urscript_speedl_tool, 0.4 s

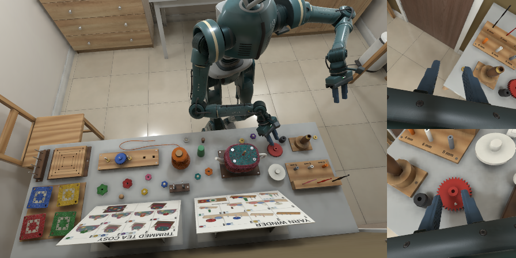R 400 977 408, 49 71 -51, -71 -2 -70, 34. L 694 822 561, 31 71 -63, -90 1 -44, 40. Base. Camera 1052, -2 90 44, 100 2 0

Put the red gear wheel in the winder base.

speedl(in_tool([0.006, 0.001, 0.043, 0.01, -0.01, 0.00]), a=5) # right
rq_move(177) # right
speedl(in_tool([0.000, 0.000, 0.000, 0.00, 0.00, 0.00]), a=5) # left
rq_move(163) # left
set_base([0.000, 0.000, 0.000])
